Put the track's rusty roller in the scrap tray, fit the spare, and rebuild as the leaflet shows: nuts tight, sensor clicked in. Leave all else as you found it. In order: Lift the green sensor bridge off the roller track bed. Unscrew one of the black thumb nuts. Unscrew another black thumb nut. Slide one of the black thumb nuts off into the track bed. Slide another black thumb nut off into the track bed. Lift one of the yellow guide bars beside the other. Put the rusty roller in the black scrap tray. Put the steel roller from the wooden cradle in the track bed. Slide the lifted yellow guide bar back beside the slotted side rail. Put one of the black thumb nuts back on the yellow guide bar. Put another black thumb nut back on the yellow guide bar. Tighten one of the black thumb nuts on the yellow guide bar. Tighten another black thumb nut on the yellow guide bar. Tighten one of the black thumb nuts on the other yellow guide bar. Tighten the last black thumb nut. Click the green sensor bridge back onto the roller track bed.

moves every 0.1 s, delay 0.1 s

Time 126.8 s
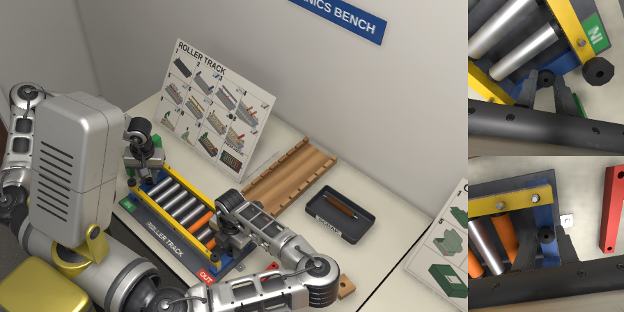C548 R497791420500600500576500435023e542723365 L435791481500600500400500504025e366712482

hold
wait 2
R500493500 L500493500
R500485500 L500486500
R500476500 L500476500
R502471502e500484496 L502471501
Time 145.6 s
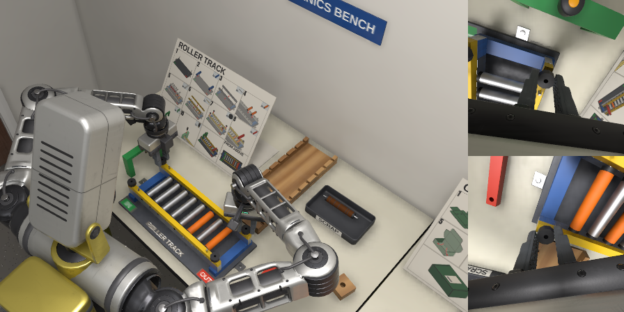C548 R507780431500600500407500536025e540714367 L444780492500600500577500564023e373715483

R500500500500554500500 L500500499500553500500
R500500500500554500500 L500500499500554500500
R500500500500554500500e499495500 L500500499500554500500
R500500500500553500500 L500500499500554500500e500500500
R500500500500553500500 L500500499500554500500
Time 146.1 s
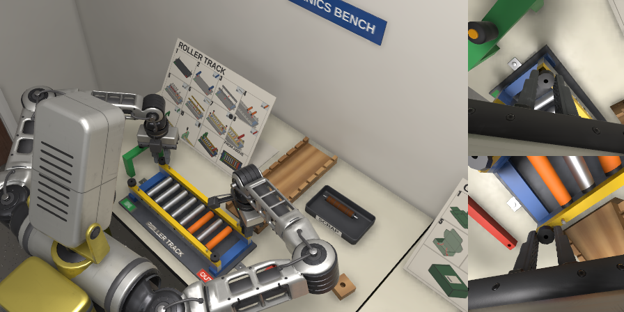C548 R507780431500600500472500596025e540713368 L444780492500600500598500479023e373716483

R500500500500554500500 L500500499500553500500
R500500500500554500500 L500500499500553500500
R500500500500550500500 L500500499500550500500
R500500500500531500500 L500500499500532500500
hold
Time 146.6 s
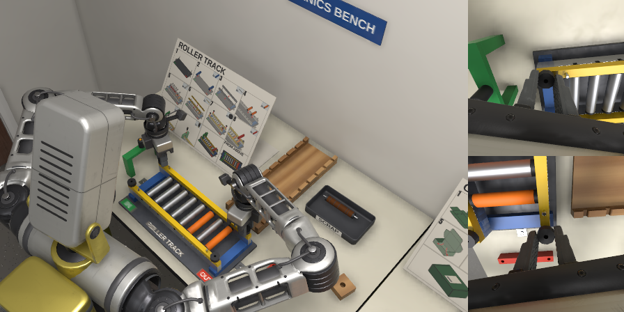C548 R507780431500600500561500579025e539712368 L444780492500600500541500409023e373718484

hold
R500500500500500500500
hold
R500500500500500500514 L500500499500500500514
R500500500500500500507 L500500499500500500509
L500500500
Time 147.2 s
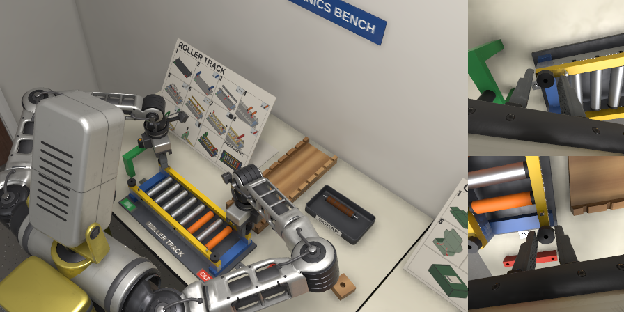C548 R507780431500600500564500577038e539712368 L444780491500600500536500407037e373718484

hold
R500500500500496500500 L500500501500496500500
R500500500500478500500e500498499 L500500500500477500500e501496499
R500500500500458500500 L500500500500457500500
R499500500500448500500 L500500500500448500500
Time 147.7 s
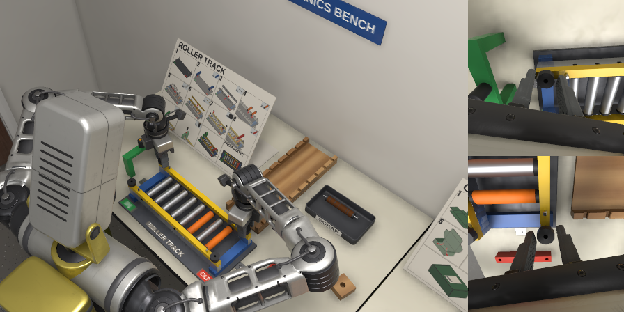C548 R507780431500600500536500593032e539712368 L444780491500600500565500424032e373717483

R500500500500447500500 L500500500500447500500
R500500500500447500500 L500500500500447500500e499494499
R500500500500446500500e501502499 L500500500500447500500
R500500500500446500500 L500500500500446500500
R500500500500447500500 L500500500500446500500
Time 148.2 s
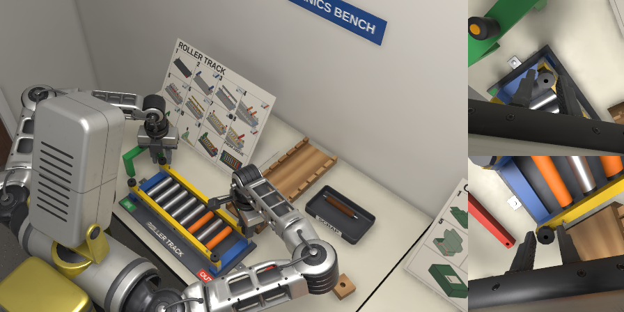C548 R507780431500600500440500580032e540714368 L445780491500600500599500514032e374715483

R500501500500447500500e500501500 L500500500500447499500
R500500500500446500500 L500499500500447499500
R500499500500446500500 L499500500500446500500
R500500500500447500500 L500500500500446500500e501495499
R500500500500447500500 L500500500500447500500
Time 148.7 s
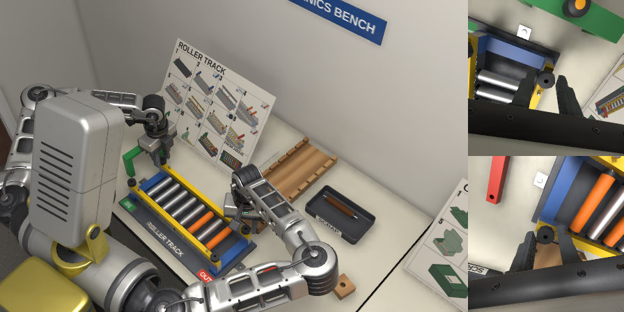C548 R507780431500600500400500492032e540715368 L444780491500600500540500592032e374714483

R500500500500447500500e501500498 L500499500500447500500
R500500500500446500500 L500500500500447500500
R500500500500446500500 L500500500500446500500
R501501500500447500500 L500500500500446500500
R501500500500447500500 L500500500500447500500e501495499
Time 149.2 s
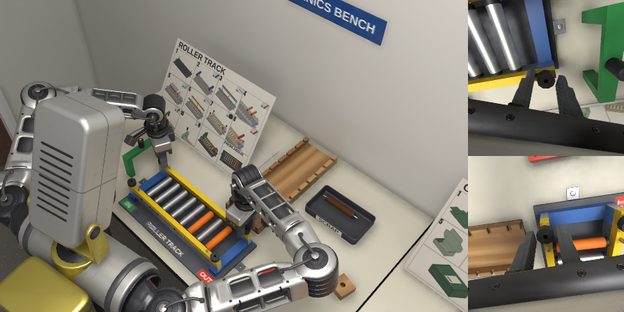C548 R507780431500600500454500411032e540717367 L444780491500600500444500583032e374712483

R500500500500447500500 L500500500500447499500
R500500500500446500500e500500500 L500499500500446499500
R500500500500446500500 L500500500500446500500
R500500500500447500500 L500500500500447500500e502492498
R500500500500447500500 L500500500500447500500
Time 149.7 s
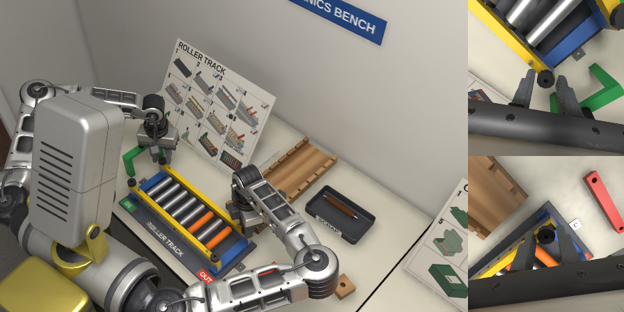C548 R507780431500600500550500414032e541718367 L444780491500600500400500497032e374709482

R500500500500446500500 L500500500500447500500
R500500500500446500500e500500500 L500500500500447500500
R500500500500447500500 L500500500499446500500
R500500500500447499500 L500500499499446500500
R500500500500450499500 L500499500500450500500
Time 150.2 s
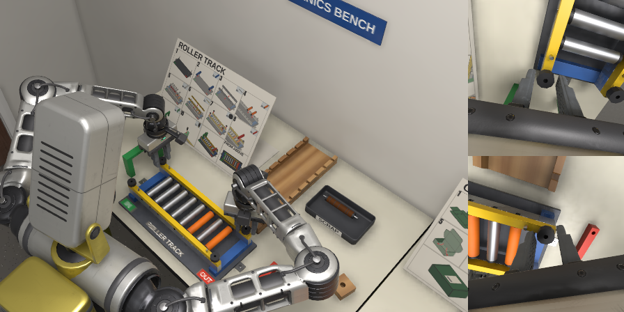C548 R507780431500600500599500486032e541718367 L444780491500600500441500419032e375707481

R500500500500469500500 L500499500500469500500
R500500500500489500500
hold
L500501500500500500500
R500500500500500500482 L500500500500500500482
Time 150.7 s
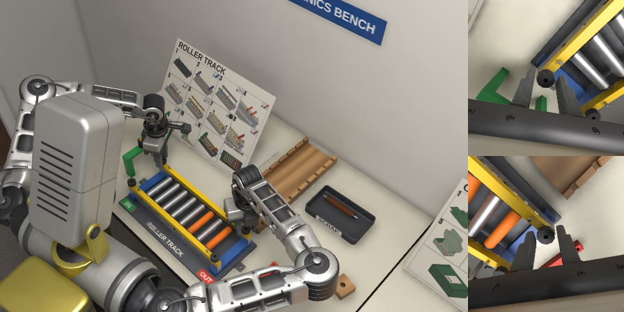C548 R507780431500600500597500524032e541720367 L444780491500600500475500403032e375706481

L500500500
hold
hold
R500500500500504500500 L500500499500504500500
R500500500500523500500e499496501 L500500499500523500500e501499500
R500500500500543500500 L500500499500542500500
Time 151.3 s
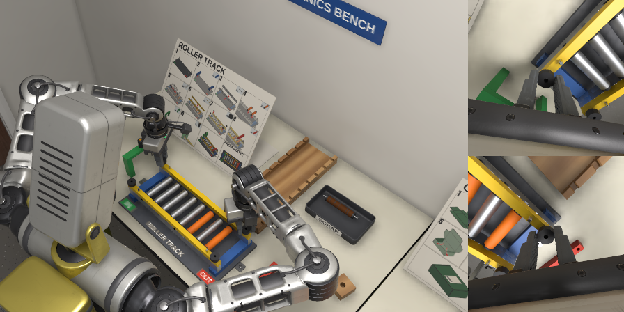C548 R507780431500600500597500522025e541720367 L444780492500600500473500404024e375706481

R500500500500552500500 L500500499500552500500
R500500500500553500500 L500500499500554500500
R500500500500553500500e499496501 L500500499500554500500
R500500500500554500500 L500500499500554500500
R500500500500554500500 L500500499500555500500e500504501
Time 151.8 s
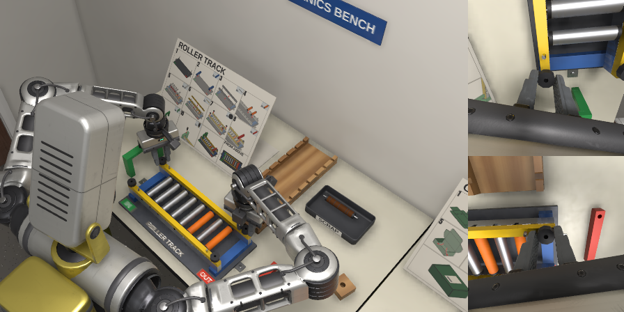C548 R507780431500600500577500437025e541718367 L444780492500600500408500462024e375708482

R500500500500553500500 L500500499500555500500
R500500500500553500500 L500500499500554500500
R500500500500554500500 L500500499500554500500
R500500500500554500500e500496500 L500500499500554500500e499502500
R500500500500554500500 L500500499500554500500
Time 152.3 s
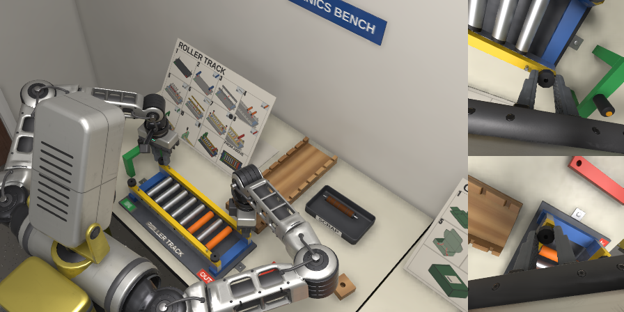C548 R507780431500600500477500403025e540717367 L444780492500600500425500566024e374711483

R500500500500554500500 L500500499500554500500
R500500500500553500500 L500500499500555500500
R500500500500553500500e500496499 L500500499500555500500
R500500500500554500500 L500500500500554500500
R500500500500554500500 L500500500500554500500
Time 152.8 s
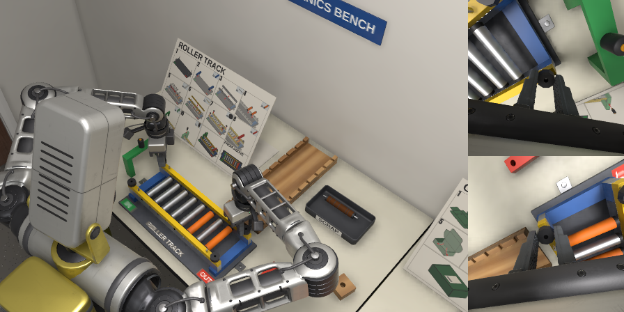C548 R507780431500600500405500467025e540715367 L445780491500600500516500599024e374714483

R500500500500553500500 L500500500500554500500e499501500
R500500500500553500500e499495500 L500500500500554500500
R500500500500554500500 L500500500500554500500
R500500500500554500500 L500500500500553500500
R500500500500553500500 L500500500500553500500
